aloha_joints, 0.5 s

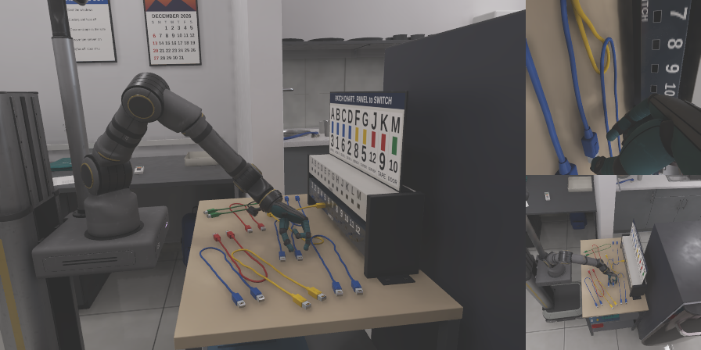R joints 48 39 45 115 60 -46 -110, 527 -165 27, 0 -64 -77, 100 -1 1, 13, tips 12 22 104, 13 58 105, 5 36 62. Torso joints 482. Base. Camera 352 -933 394, 12 97 -23, 99 -13 -3
[0.833, 0.686, 0.777, 2.011, 1.052, -0.810, -1.922, 0.16, 0.012, 0.022, 0.104, 0.013, 0.058, 0.105, 0.005, 0.036, 0.062, 0.482, 0.000, 0.000, 0.000]

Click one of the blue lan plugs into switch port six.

[0.815, 0.724, 0.757, 2.017, 0.998, -0.833, -1.874, 0.15, 0.012, 0.022, 0.105, 0.012, 0.058, 0.105, 0.005, 0.037, 0.062, 0.482, 0.000, 0.000, 0.000]
